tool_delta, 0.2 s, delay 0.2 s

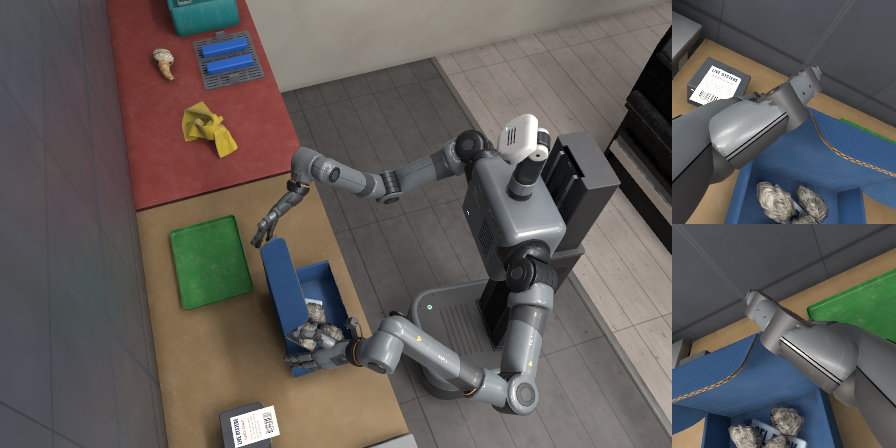R -160 1267 799, 22 51 -83, -92 38 -1, 49, tips 94 75 65, 33 140 100, 6 142 111, -19 117 116. L -71 1267 531, -31 51 80, 75 -38 54, 49, tips 93 -76 65, 33 -140 100, 6 -142 111, -20 -125 113. Base. Camera 2343, -2 83 56, 100 2 0

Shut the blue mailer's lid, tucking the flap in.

R531504492503505522501t500500500i500503497r500500500 L531495491497505478501t500500500i500500500r500500500 B500500500
